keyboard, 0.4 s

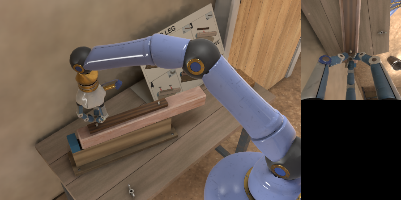R -188 925 718, 0 100 0, -11 0 -99, 13, tips 0 -16 146, 12 7 145, -12 7 146. Base. Camera 1153, -1 76 65, 100 1 0

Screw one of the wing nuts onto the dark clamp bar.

> d1 f10 x13 index 1 -2 1
